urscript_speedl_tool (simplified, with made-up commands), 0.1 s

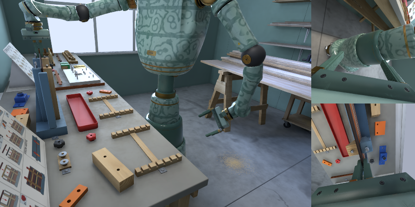R -573 178 979, -1 100 1, -87 0 -50, 5. L 294 519 934, -75 62 24, -23 -58 78, 110. Base. Camera 1258, 2 39 92, 100 -4 0

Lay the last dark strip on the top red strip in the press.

right: speedl(in_tool([0.000, 0.000, 0.000, 0.00, 0.00, 0.00]), a=5)
right: rq_move(255)
left: speedl(in_tool([0.000, 0.000, 0.000, 0.00, 0.00, 0.00]), a=5)
left: rq_move(0)
set_base([0.000, 0.000, 0.00])
